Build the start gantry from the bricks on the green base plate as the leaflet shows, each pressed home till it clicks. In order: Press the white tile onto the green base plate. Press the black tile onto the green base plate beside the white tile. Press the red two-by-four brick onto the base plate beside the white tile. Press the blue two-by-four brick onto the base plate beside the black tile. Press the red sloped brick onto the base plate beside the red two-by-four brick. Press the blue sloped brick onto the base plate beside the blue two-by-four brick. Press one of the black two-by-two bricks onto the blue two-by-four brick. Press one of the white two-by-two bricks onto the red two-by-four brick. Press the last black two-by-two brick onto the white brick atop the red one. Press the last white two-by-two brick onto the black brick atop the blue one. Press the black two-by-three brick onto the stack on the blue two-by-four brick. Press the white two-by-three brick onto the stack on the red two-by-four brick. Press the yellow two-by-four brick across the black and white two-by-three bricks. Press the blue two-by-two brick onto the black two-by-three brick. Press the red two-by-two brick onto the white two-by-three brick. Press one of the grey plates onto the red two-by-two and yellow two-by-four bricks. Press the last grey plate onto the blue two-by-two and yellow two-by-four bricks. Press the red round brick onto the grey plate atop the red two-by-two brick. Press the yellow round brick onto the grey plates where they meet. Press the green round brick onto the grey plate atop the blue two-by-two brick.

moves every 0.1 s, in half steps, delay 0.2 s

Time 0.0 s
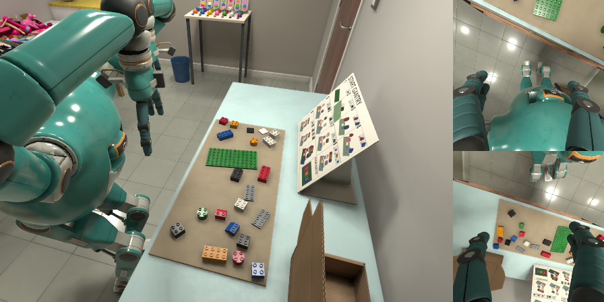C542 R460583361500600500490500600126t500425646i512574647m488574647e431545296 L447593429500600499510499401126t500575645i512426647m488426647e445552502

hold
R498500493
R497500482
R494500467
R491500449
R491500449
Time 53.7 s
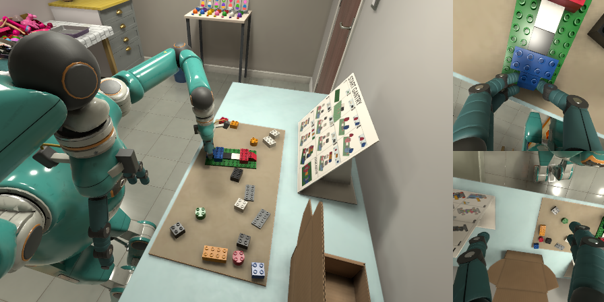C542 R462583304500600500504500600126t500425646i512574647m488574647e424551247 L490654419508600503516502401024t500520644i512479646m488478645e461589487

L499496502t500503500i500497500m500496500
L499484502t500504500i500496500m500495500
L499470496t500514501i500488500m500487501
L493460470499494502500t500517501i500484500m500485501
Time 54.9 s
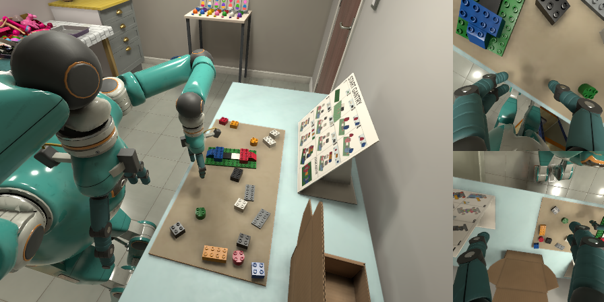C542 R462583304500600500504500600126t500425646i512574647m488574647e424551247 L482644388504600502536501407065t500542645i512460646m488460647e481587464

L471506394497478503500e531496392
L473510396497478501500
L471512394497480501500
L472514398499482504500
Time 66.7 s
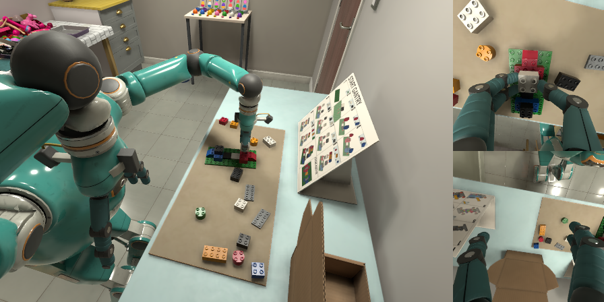C542 R462583304500600500504500600126t500425646i512574647m488574647e424551247 L522642417500600504491504401025t500521645i512478646m488478646e476590473

L499518502
L500512500
L501510498
L500510500
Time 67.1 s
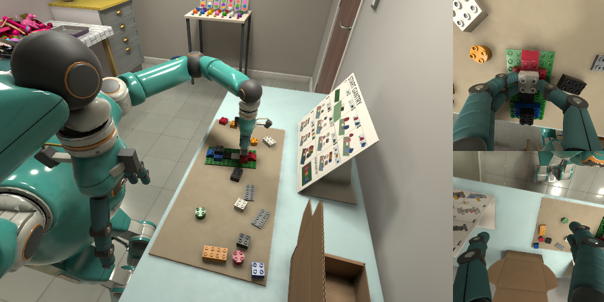C542 R462583304500600500504500600126t500425646i512574647m488574647e424551247 L522647417499600503490503401025t500521645i512478646m488478646e476592473

L500512500
L499518502
L499522502
L499524502
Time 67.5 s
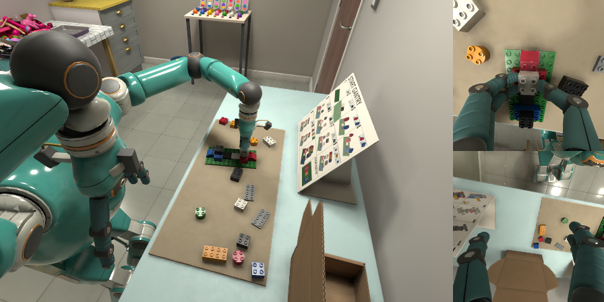C542 R462583304500600500504500600126t500425646i512574647m488574647e424551247 L522648417500600503490503401025t500521645i512478646m488478646e476593473

hold
hold
hold
L499512502t500489496i500509497m500509497
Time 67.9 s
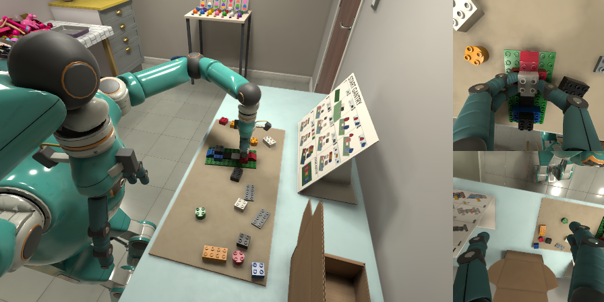C542 R462583304500600500504500600126t500425646i512574647m488574647e424551247 L522649417500600503490503401025t500521644i512478646m488478646e476594473

L499502502t500499500i500501500m500501500
L499500502t500501500i500499500m500499500
L499498502t500502500i500497500m500497500
L499486502t500503500i500496500m500496500
L499474496500498500500t500508500i500492500m500492500
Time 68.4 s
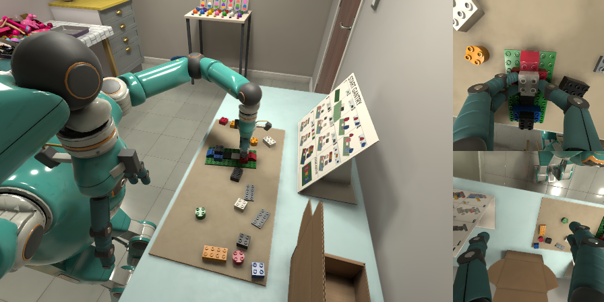C542 R462583304500600500504500600126t500425646i512574647m488574647e424551247 L522649417499600503490503401029t500523645i512477646m488477647e476594473

L498464468500486500500t500517500i500484500m500485500
L495464437500472500500m500486500
L494476408500460500500t500511500i500490500e538488441
L493490391500450500500m500495500e543490426
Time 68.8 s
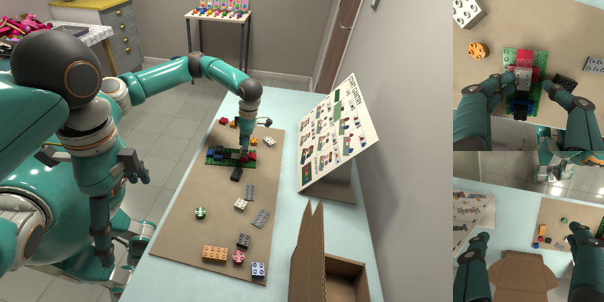C542 R462583305500600500504500600126t500425646i512574647m488574647e424551247 L522643413499600503497503400051t500535645i512466646m488466647e477592471

L492498382501446498500
L493500380501446498500
L493504380500446500500
L494506382500446500500
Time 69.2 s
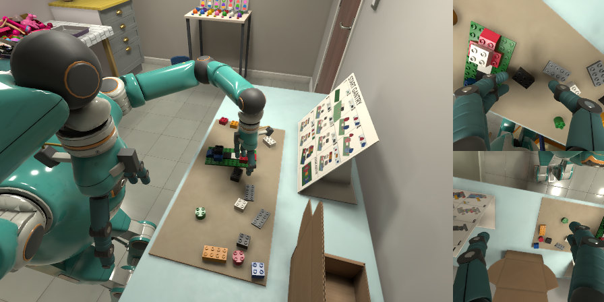C542 R462583304500600500504500600126t500425646i512574647m488574647e424551247 L520641389499600503533503406065t500542645i512460646m488460647e486590456

L494510382500446500500
L492514382499446497500
L492516382499446497500
L493518384501448498500
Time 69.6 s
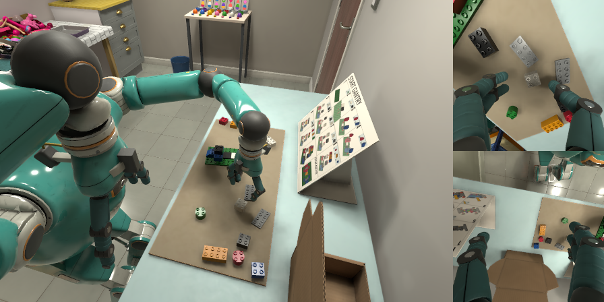C542 R462583304500600500504500600126t500425646i512574647m488574647e424551247 L519643363497600502567503426065t500542645i512459646m488459647e492591433

L493518393500452500500
L495518406498458499500
L496518436498470499500
L497516463499482497500
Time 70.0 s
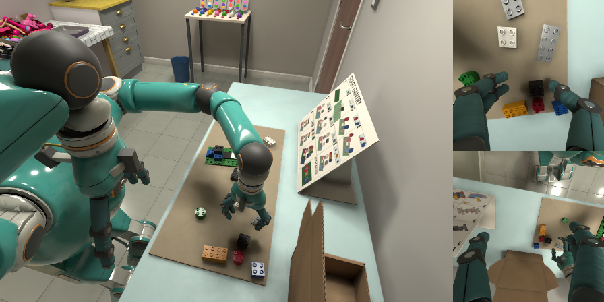C542 R462583304500600500504500600126t500425646i512574647m488574647e424551247 L518646339497600502589503455065t500542645i512459646m488459647e492592410

L501510485
L501504496500498500500
L500500500
hold
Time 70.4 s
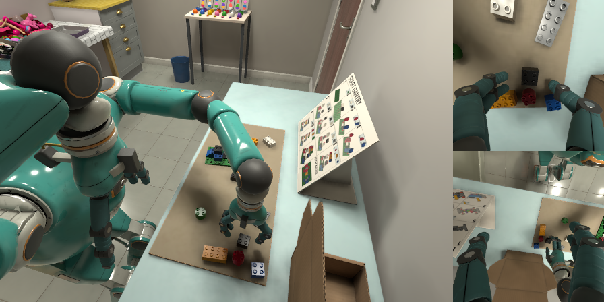C542 R462583305500600500504500600126t500425646i512574647m488574647e424551247 L517649332498600501594502466065t500542645i512459646m488459647e490593400

L500502500t500495500i500504500m500504500
L500514500t500488500i500512500m500512500
L500528500t500488500i500512500m500512500
L501532498t500488500i500512500m500512500
L501528498t500488500i500512500m500512500
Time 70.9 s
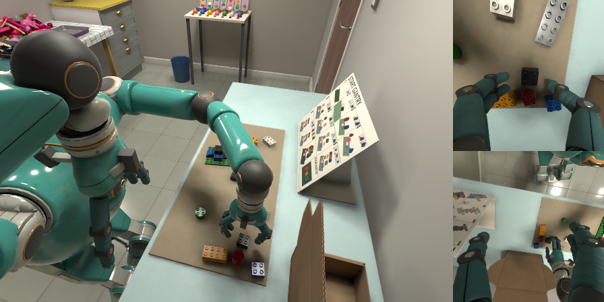C542 R462583304500600500504500600126t500425646i512574647m488574647e424551247 L517650332497600501594503466057t500537645i512463646m488463647e490594400

L500518500t500489500i500512500m500512500
Lt500498500i500502500m500502500
Lt500491497i500506498m500507498
Lt500483493i500513495m500514495
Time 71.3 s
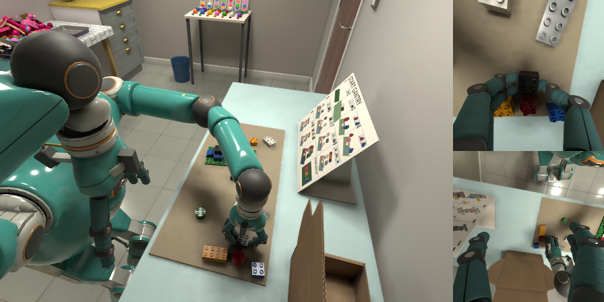C542 R462583304500600500504500600126t500425646i512574647m488574647e424551247 L517656332497600501594503466029t500523645i512477647m488477647e490597400

Lt500477490i500517494m500518493
Lt500479491
L502498501t500478491i500518494m500518493
L501486503m500518494
L501474509500504500500
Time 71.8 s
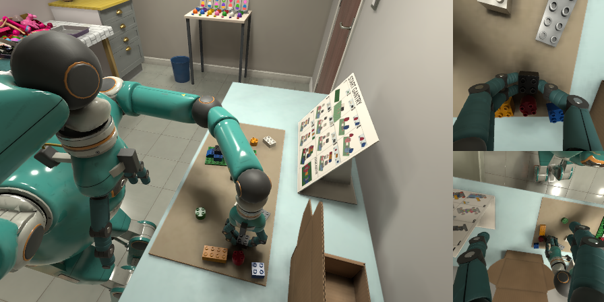C542 R462583304500600500504500600126t500425646i512574647m488574647e424551247 L517656332497600501594503466026t500521644i512478646m488479646e490597400

L501466536500516500500
L503464568500530500500
L505466594500542500500
L505472607500548500500
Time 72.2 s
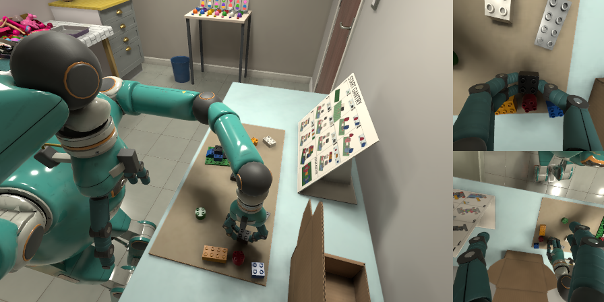C542 R462583304500600500504500600126t500425646i512574647m488574647e424551247 L518651335498600501592503461025t500521644i512479646m488479646e491595403

L507476614502550501500
L507478616501552503500
L506482618501552503500
L507486616502552501500e479488603
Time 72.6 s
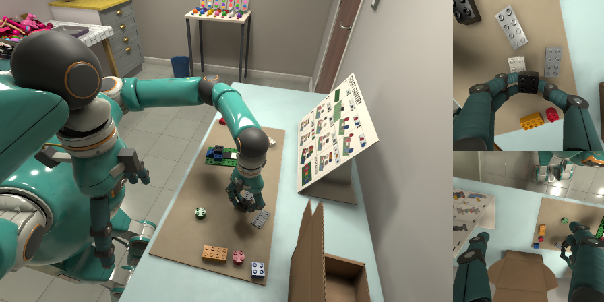C542 R462583304500600500504500600126t500425646i512574647m488574647e424551247 L519645357499600502574502433025t500521644i512479646m488479646e493592425

L507490616502554501500
L507492614501554503500
L508494616501554503500
L507498616502552501500
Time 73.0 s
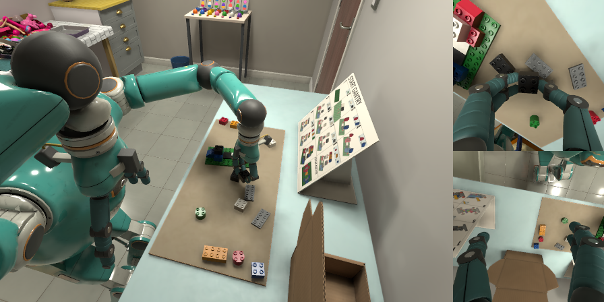C542 R462583304500600500504500600126t500425646i512574647m488574647e424551247 L520642383500600503543503410025t500521644i512479646m488479646e489590448

L506500605502548501500
L506504590502542501500
L504508564501530503500
L503508541500518500500
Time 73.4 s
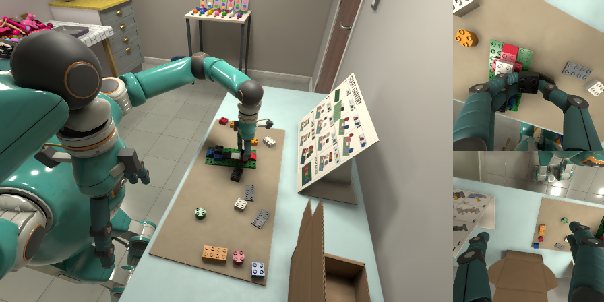C542 R462583305500600500504500600126t500425646i512574647m488574647e424551247 L521641407500600504506504400025t500521644i512479646m488479646e480590466

L503506518500508500500
L501506504
hold
hold
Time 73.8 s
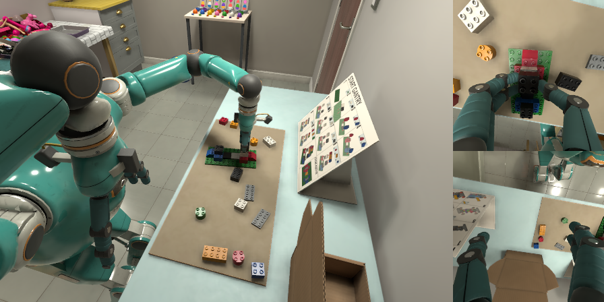C542 R462583305500600500504500600126t500425646i512574647m488574647e424551247 L522642417501600504490504401025t500521644i512479646m488479646e476591473

hold
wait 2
L500502500
L499502502501498498500
L499504502
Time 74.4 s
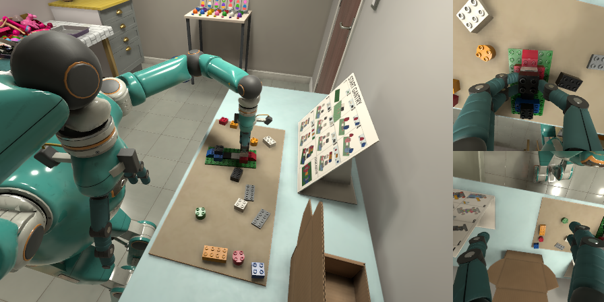C542 R462583304500600500504500600126t500425646i512574647m488574647e424551247 L522643417500600504490504401025t500521644i512479646m488479646e476591473

hold
L500504500
L500506500
L500512500
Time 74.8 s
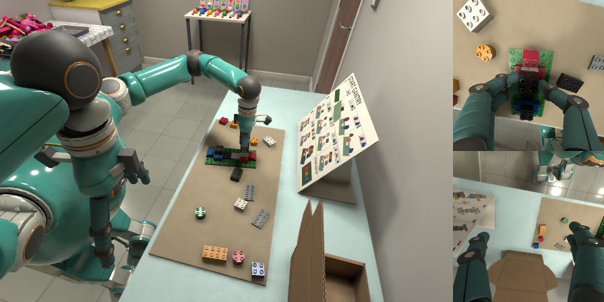C542 R462583304500600500504500600126t500425646i512574647m488574647e424551247 L522644418501600505491505401025t500521644i512479646m488479646e476591473

L499518502
L499522502e496502505
L499524502
L499522502499500502500
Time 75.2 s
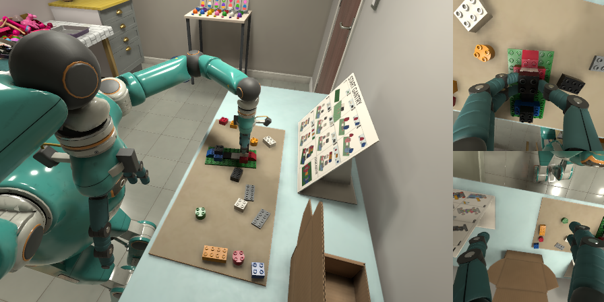C542 R462583304500600500504500600126t500425646i512574647m488574647e424551247 L522645418502600504491504401025t500521644i512479646m488479646e476592473

L499522502
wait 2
L499512502t500489497i500509498m500509498
L499502502t500501500i500501500m500501500
L499500502t500501500i500499500m500499500
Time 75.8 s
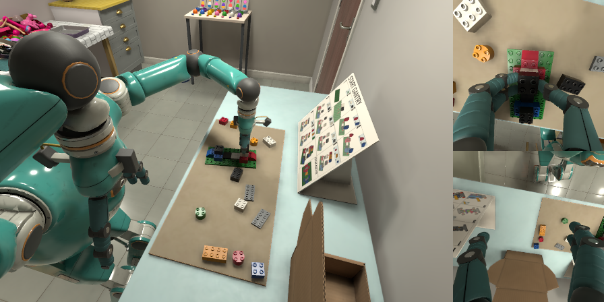C542 R462583304500600500504500600126t500425646i512574647m488574647e424551247 L522645418502600504491504400025t500521644i512479646m488478646e475591474

L499498502t500502500i500497500m500497500
L498488499t500503500i500496500m500496500
L499474496500496500500t500508500i500492500m500491500
L497462472500482500500t500517500i500484500m500484500
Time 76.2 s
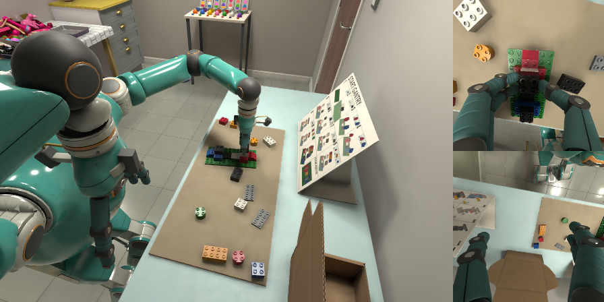C542 R462583304500600500504500600126t500425646i512574647m488574647e424551247 L522645418501600504491504401030t500524645i512477646m488477647e475591474

L496460442500466500500
L493472412498450499500t500510501
L491488392498438499500
L488508387500432500500t500502500m500498500e544496417
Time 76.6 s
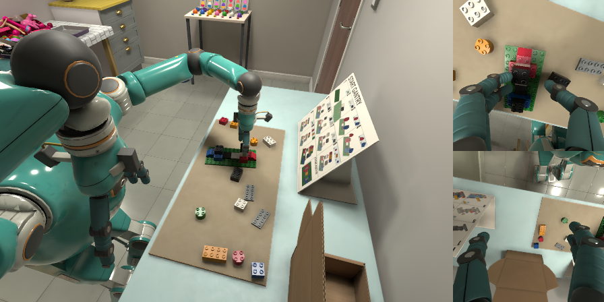C542 R462583305500600500504500600126t500425646i512574647m488574647e424551247 L521638412501600504504504400057t500537645i512464646m488463647e478588469

L489522385500430500500t500501500
L490530387498432499500
L491534392498434499500
L490536400500440500500
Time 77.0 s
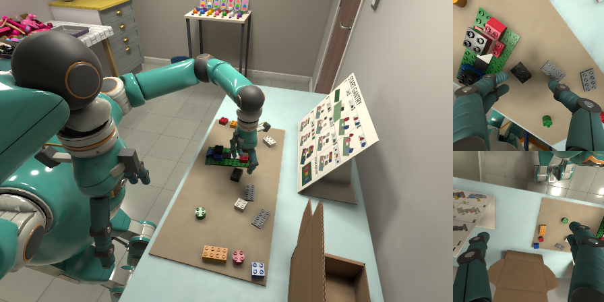C542 R462583304500600500504500600126t500425646i512574647m488574647e424551247 L519639388499600503550503414065t500542645i512460646m488460647e487588452

L492536415500450500500
L494530441498464499500
L498522468498480499500
L499512489500492500500
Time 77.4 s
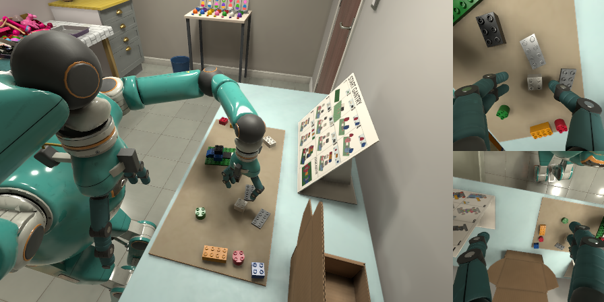C542 R462583304500600500504500600126t500425646i512574647m488574647e424551247 L517646366498600502582503443065t500542645i512460646m488459647e493591434

L499504497
hold
hold
L499516502t500492500i500509500m500508500
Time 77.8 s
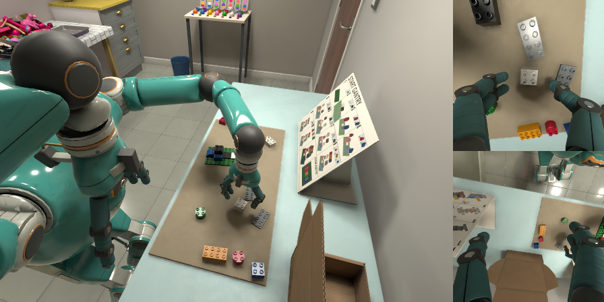C542 R462583304500600500504500600126t500425646i512574647m488574647e424551247 L517649362498600502587503451065t500542645i512460646m488459647e493593430

L499530502t500488500i500512500m500512500
L500532500t500488500i500512500m500512500
L502526501t500488500i500512500m500512500
L500518500t500488500i500511500m500512500
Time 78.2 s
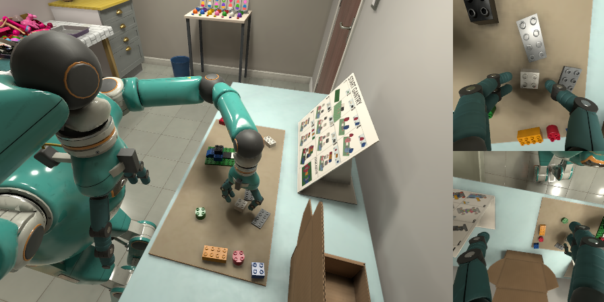C542 R462583304500600500504500600126t500425646i512574647m488574647e424551247 L517653362498600502587503451049t500534646i512468646m488467647e493595431

Lt500488500i500511500m500512500
Lt500494498i500504499m500505499
Lt500487495i500509497m500510497
Lt500478490i500516494m500516493
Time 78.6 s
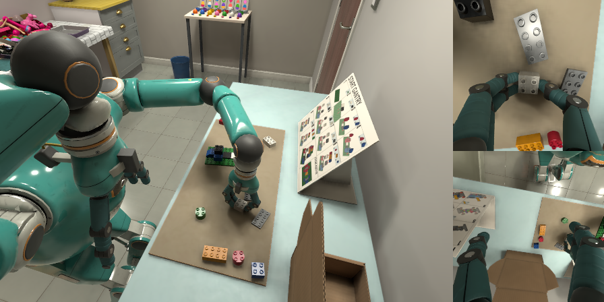C542 R462583304500600500504500600126t500425646i512574647m488574647e424551247 L517656362498600502587503451028t500523646i512478647m488478647e493597431

Lt500478490i500517494m500517493
L500498500t500477490i500518493m500518493
L499486502
L498472508500504500500t500478491
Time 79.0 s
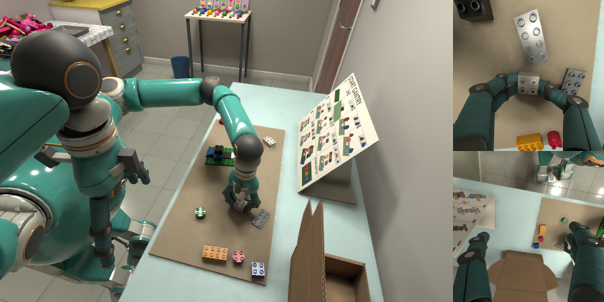C542 R462583304500600500504500600126t500425646i512574647m488574647e424551247 L517656362498600502587503451025t500521645i512479646m488478646e493597431

L489462534500520500500i500518494
L480458567500536500500
L473458590500550500500
L467462603500558500500
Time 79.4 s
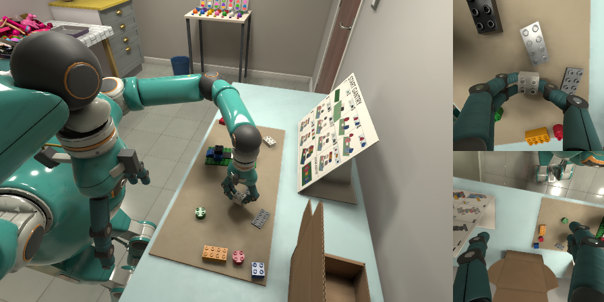C542 R462583304500600500504500600126t500425646i512574647m488574647e424551247 L515650367498600502582503442025t500521645i512479646m488479646e493594434

L465466608501562503500e460474603
L465470613501564503500
L465476613502566501500
L464482610502564501500
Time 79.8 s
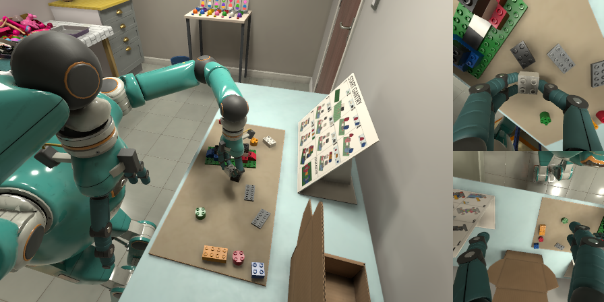C542 R462583304500600500504500600126t500425646i512574647m488574647e424551247 L508642389499600503550503413025t500521645i512479646m488479646e486589455

L467486603501560503500
L470490591501552503500
L479496565501538503500
L488498538502524501500
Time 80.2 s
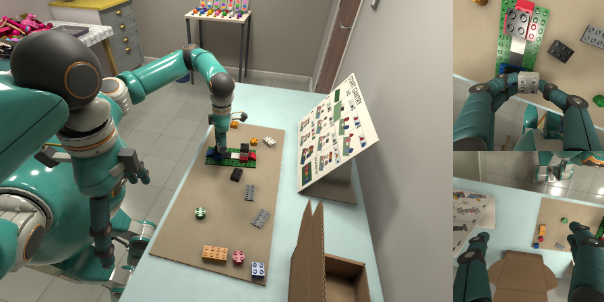C542 R462583305500600500504500600126t500425646i512574647m488574647e424551247 L500638412500600503506503400025t500521645i512479646m488479646e472587476

L496502518502512501500
L500506506
L500504500
hold
